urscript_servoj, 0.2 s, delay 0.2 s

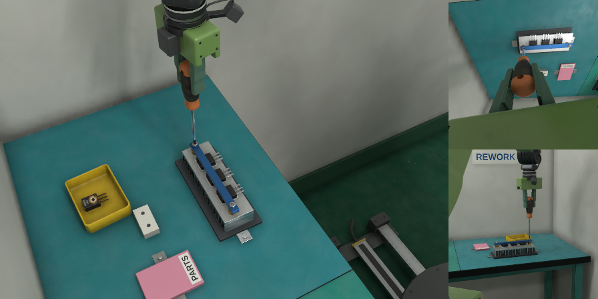R joints 5 29 107 0 44 -53, 791 -59 219, 1 0 -100, -74 67 0, 31. Torso joints 599. Base. Camera 625 533 769, 12 -64 -76, -99 -17 -1
servoj([0.0819, 0.5118, 1.8590, 0.0045, 0.7656, -0.9247])
rq_move(179)
set_torso([0.599])
set_base([0.000, 0.000, 0.0000])

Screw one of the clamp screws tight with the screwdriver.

servoj([0.0778, 0.5133, 1.8666, -0.0037, 0.7558, -0.2441])
rq_move(252)
set_base([0.000, 0.000, -0.0002])
